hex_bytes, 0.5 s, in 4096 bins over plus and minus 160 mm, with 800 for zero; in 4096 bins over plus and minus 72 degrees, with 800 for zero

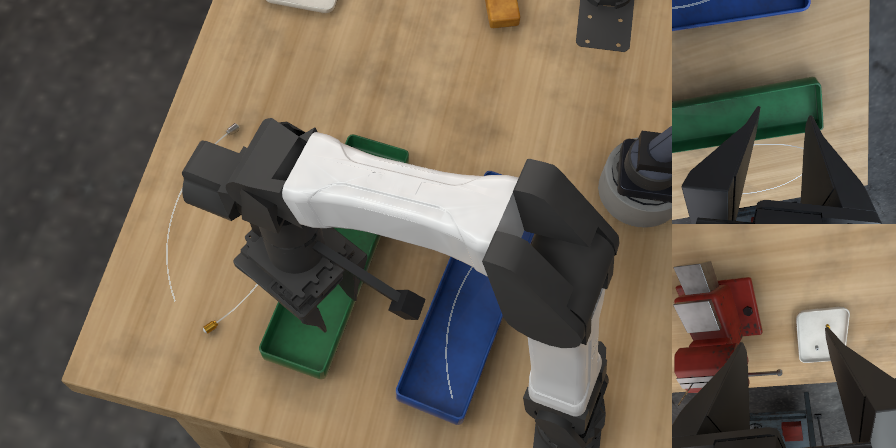R -28 954 897, 2 100 1, -17 1 -98, 75. L -56 958 347, 2 100 -4, -67 -1 -74, 44. Camera 1071, -5 91 42, 100 6 0

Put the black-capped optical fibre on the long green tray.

801800800800800800000A0944A8467DA80CBA4A39
